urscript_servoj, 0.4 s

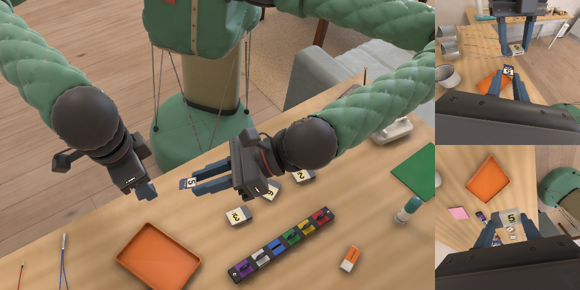R joints 108 5 -95 68 -58 89 -74, 820 213 1026, -19 17 -97, -68 -73 0, 54. L joints 112 70 -105 107 139 -41 125, 792 313 1030, 38 -81 -46, -92 -36 -12, 23. Torso joints 479. Camera 1123 455 1620, -57 -19 -80, -33 94 1
servoj([1.8865, 0.0896, -1.6584, 1.1849, -1.0158, 1.5568, -1.2966]) # right
rq_move(129) # right
servoj([1.9466, 1.2192, -1.8266, 1.8591, 2.4265, -0.7201, 2.1830]) # left
rq_move(202) # left
set_torso([0.479])

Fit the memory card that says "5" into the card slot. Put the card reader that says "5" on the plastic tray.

servoj([1.9239, 0.0803, -1.6683, 1.1112, -1.0007, 1.5349, -1.1009]) # right
rq_move(152) # right
servoj([1.8678, 1.2065, -1.7563, 1.9113, 2.5215, -0.4722, 2.2640]) # left
rq_move(255) # left
